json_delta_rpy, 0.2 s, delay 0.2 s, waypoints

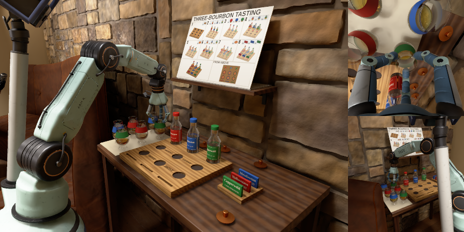R 531 196 111, 9 8 -99, 95 -29 6, 42, tips 0 -29 146, 25 14 146, -26 15 146. Base. Camera -148 -772 486, 60 75 -29, 78 -63 -1

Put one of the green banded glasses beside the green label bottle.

{"arm": {"position": {"x": -29.1, "y": -36.5, "z": 47.8}, "rotation": {"roll": -0.4, "pitch": -0.2, "yaw": -0.1}, "grip": 0.20, "thumb": {"thumb_x": 0.0, "thumb_y": 9.0, "thumb_z": -3.0}, "index": {"index_x": -12.5, "index_y": -7.9, "index_z": -4.9}, "middle": {"middle_x": 11.6, "middle_y": -6.4, "middle_z": -4.5}}, "base": {"forward": 0.4, "left": -0.4, "turn_left": 0.0}}
